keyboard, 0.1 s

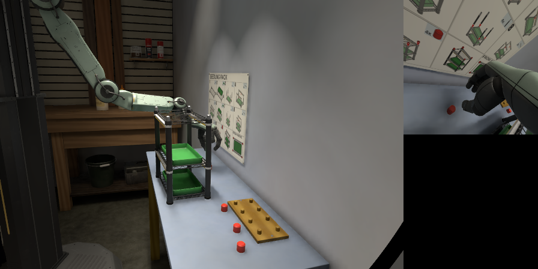R 51 359 1245, 20 98 -8, 92 -21 -34, 34, tips 20 30 149, 31 82 150, 8 83 150, -13 49 80. Base. Camera 476, 0 23 97, 100 -2 0

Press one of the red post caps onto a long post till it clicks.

> a1 f12 w1 q1 l1 x1
